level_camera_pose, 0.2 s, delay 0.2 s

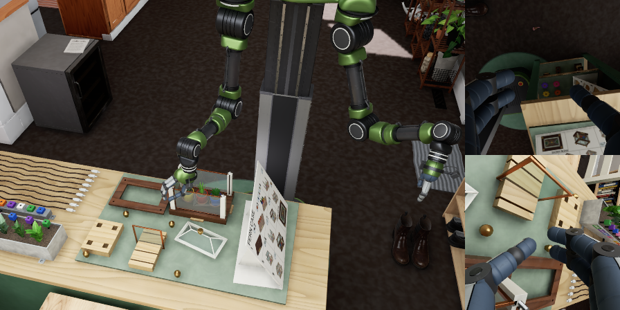R -245 1277 1089, -62 69 -36, -69 -71 -18, 12, tips 0 -15 146, 12 14 146, -12 15 147. L 704 1127 999, 0 100 0, -44 0 -90, 59, tips 0 39 145, 12 -38 147, -12 -38 147. Base. Camera 2301, 1 69 72, 100 -1 0
R439819522438569464431429482012t500500500i500500500m500500500 L676782500500600500456500410059t500500500i500500500m500500500 B500500500

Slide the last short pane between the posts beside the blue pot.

R436821517433571478425435515013m500499499 L676782500500600500456500410060t500499500
